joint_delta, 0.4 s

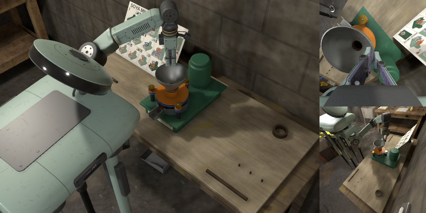R joints -59 112 64 95 62 113 5, 665 46 282, -2 -2 -100, 78 62 -3, 6. Torso joints 589. Base. Camera -312 -705 1285, 53 45 -72, 61 -79 -5

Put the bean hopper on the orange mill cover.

R497493505510504494498494 B500500500
